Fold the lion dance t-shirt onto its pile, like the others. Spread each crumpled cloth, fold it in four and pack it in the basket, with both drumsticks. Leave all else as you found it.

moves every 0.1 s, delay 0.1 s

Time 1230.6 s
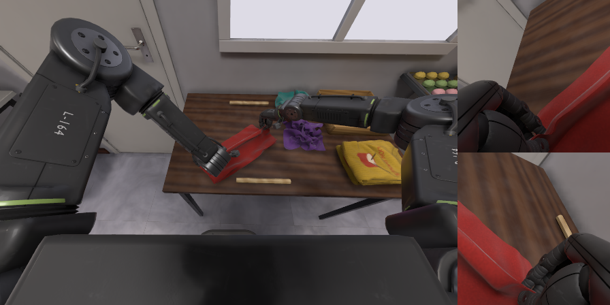C558 R539636365501600499439501579000t514534603i517546605m504544604r490541603l477543592e597557296 L478636320499600500555500417000t513465603i518454605m503454605r489459603l477458592e443536311 E500558

R490524510 L490524510e486529502
R492522509 L491523508500499500500e486530501
R493520507 L493520507e485526501
R495517505 L494517505e487524500
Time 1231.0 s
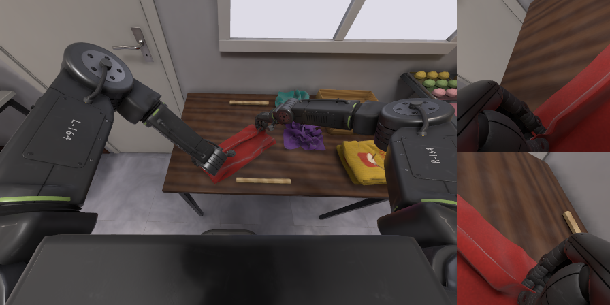C558 R537642368501600499439501579000t514534603i517546605m504544604r490541603l477543592e591561299 L476642323500600500557500418000t513465603i518454605m503454605r489459603l477458592e439544311 E500558

R497512502 L495512503e492517499
R498507500
hold
hold
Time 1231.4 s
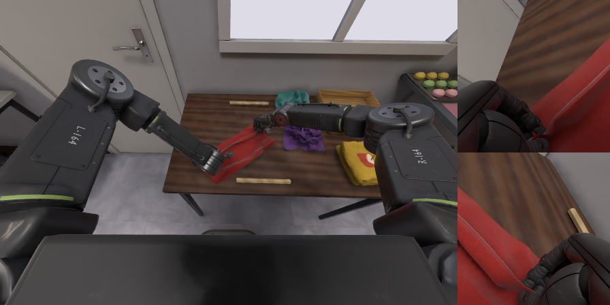C558 R536648370501600500439501579000t514534603i517546605m504544604r490541603l477543592e588565300 L474648325499600500557500418000t513465603i518454605m503454605r489459603l477458592e436551311 E500558

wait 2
R498500500t500509496i500492497m500499499r500501500l499500500 L499500500t501490496i499507497m501503498r500499500l500499500
R497501501t499500500i500501500m499506501r499508501l498507501 L498501502t500500499i499499499m500495500r500493501l498493501
R497501502t499485501i500514500m499515501r499517501l498520501 L497501503t499515501i500486500m500488500r499483501l498481502
R496500503t498477502i500521500m500518501r499524500l500523500 L497501503t499524501i500483500m500480500r500478500l500475500
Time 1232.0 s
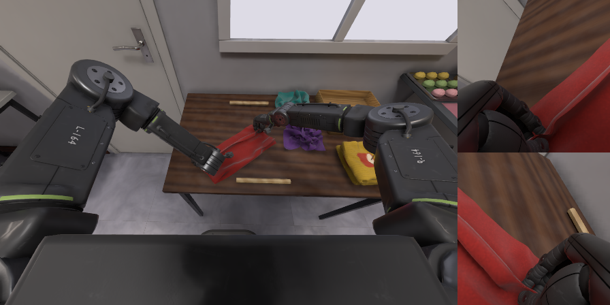C558 R535648370501600500439501579000t514534603i518546605m504545604r490541603l477543592e588565301 L474648325500600500557500418000t513465603i518454605m503454605r489459603l477457592e435551311 E500558

R496499503t499479501r501517499 L497500503i500481500r501483499
R496499503m500510500l501508499 L497500503i500489500r501492499
R496499503m500506500r501505499l501505499 L496499503t500505500m500496500r500494499l501496499
R496499502 L496499503
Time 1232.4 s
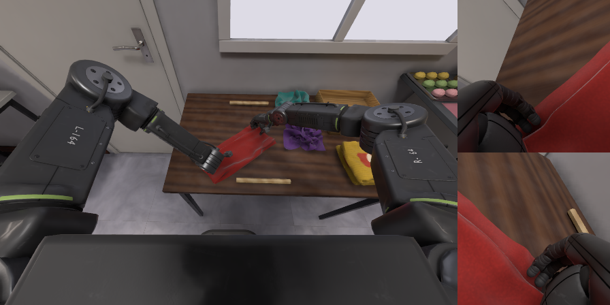C558 R535648371501600500439501579038t513514605i518566605m504563605r489564603l476566592e586566301 L473648326500600500557500418039t512486604i518435605m503435605r489437603l476433592e435551311 E500558

R496499502 L496499503
R497499502 L497499503
R497499503 L497499504r500499500
R496499503 L497499504
